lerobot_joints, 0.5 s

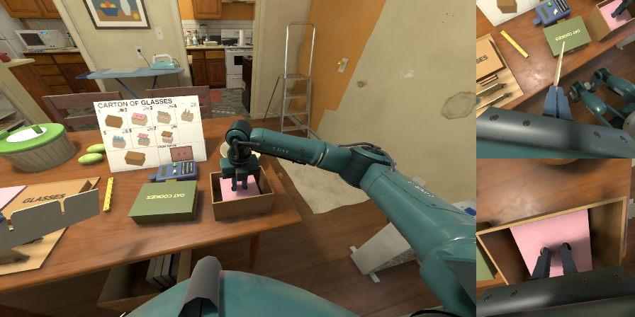R joints 72 25 -76 94 -106 98 65, 463 -76 841, -1 -1 -100, 3 -100 1, 20. L joints 83 105 -57 131 -66 85 -10, 305 355 1031, 31 -26 -92, -65 -76 0, 2. Torso joints 328. Base. Head -9 40. Camera 113 -14 1266, 76 -12 -64, -16 -99 0
{"right_j1.pos": 71.9, "right_j2.pos": 24.7, "right_j3.pos": -76.0, "right_j4.pos": 94.2, "right_j5.pos": -105.9, "right_j6.pos": 97.6, "right_j7.pos": 64.7, "right_grip.pos": 18, "left_j1.pos": 82.7, "left_j2.pos": 105.4, "left_j3.pos": -56.8, "left_j4.pos": 131.3, "left_j5.pos": -66.3, "left_j6.pos": 84.7, "left_j7.pos": -10.4, "left_grip.pos": 2, "t1.pos": 328.0, "forward.pos": 0.0, "left.pos": 0.0, "turn_left.pos": 0.0, "pan.pos": -9.4, "tilt.pos": 39.9}

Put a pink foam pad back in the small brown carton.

{"right_j1.pos": 66.6, "right_j2.pos": 24.3, "right_j3.pos": -79.6, "right_j4.pos": 91.1, "right_j5.pos": -111.2, "right_j6.pos": 91.1, "right_j7.pos": 62.9, "right_grip.pos": 16, "left_j1.pos": 82.8, "left_j2.pos": 105.5, "left_j3.pos": -56.8, "left_j4.pos": 131.3, "left_j5.pos": -66.3, "left_j6.pos": 84.7, "left_j7.pos": -10.5, "left_grip.pos": 0, "t1.pos": 328.1, "forward.pos": 0.0, "left.pos": -0.2, "turn_left.pos": 0.0, "pan.pos": -9.4, "tilt.pos": 39.9}
